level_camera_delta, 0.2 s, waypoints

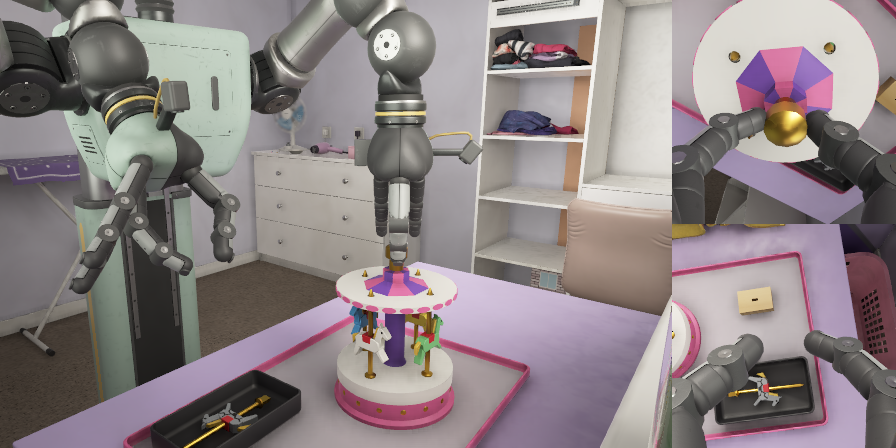R -128 130 441, 48 77 -43, -68 1 -74, 26, tips 0 -23 145, 23 100 131, 0 21 147, -23 99 132. L 77 165 584, 1 100 0, -12 0 -99, 22, tips 0 22 145, 23 -87 141, 0 -18 146, -23 -87 141. Camera 373, 0 23 97, 100 0 0

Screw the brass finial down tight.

R500500500t500500500i500503497m500500500r500504497 L498501500501556500485t500483494i500500500m500521491r500498499
